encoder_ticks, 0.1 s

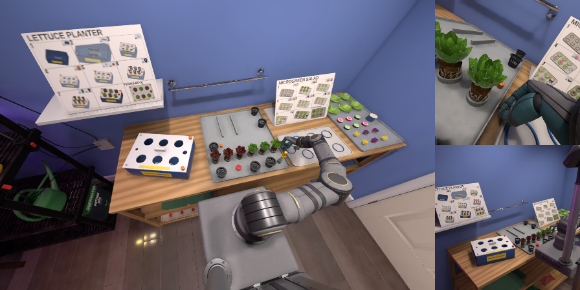R joints 93 94 69 62 -42 50 -47, 418 -373 770, 0 30 -96, 100 0 0, 0, tips 13 33 103, 14 45 104, 5 36 61. Torso joints 561. Base. Head -13 55. Camera 10 141 1523, 56 -13 -82, -23 -97 0
3102,3120,2831,2753,1570,2621,1513,0,13,33,103,14,45,104,5,36,61,561,0,0,2048,1897,2671

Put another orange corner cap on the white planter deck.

3102,3120,2831,2752,1571,2621,1513,1,12,28,104,13,50,105,5,37,62,561,0,0,2048,1898,2671
